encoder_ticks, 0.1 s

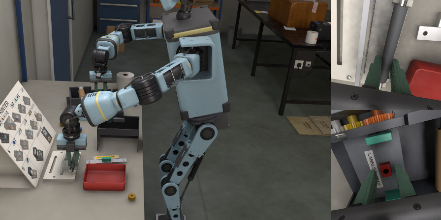R joints 94 23 -95 97 79 -82 -27, 449 -70 92, 0 1 -100, 98 20 0, 32. L joints 98 58 -110 65 98 -66 -83, 509 516 44, -1 0 -100, -100 0 1, 17. Torso joints 488. Base. Camera 283 1873 959, -9 -89 -44, -100 6 7
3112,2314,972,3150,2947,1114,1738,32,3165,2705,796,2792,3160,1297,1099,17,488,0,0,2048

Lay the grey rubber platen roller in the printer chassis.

3146,2344,997,3168,2985,1082,1742,32,3241,2731,781,2846,3158,1240,1128,0,489,0,0,2048
